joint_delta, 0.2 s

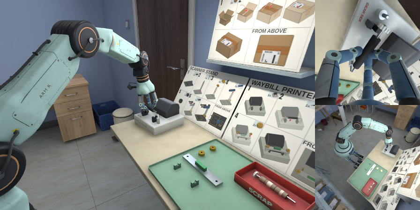R joints -22 36 69 -11 56 32, 593 213 113, 18 -2 -98, 98 -10 19, 7, tips 0 -20 146, 5 5 143, -5 5 143. Torso joints 191. Base. Camera 32 -499 488, 60 70 -37, 75 -67 -5

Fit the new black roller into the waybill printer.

R503501507507488486497t500520490i483488486m518487485
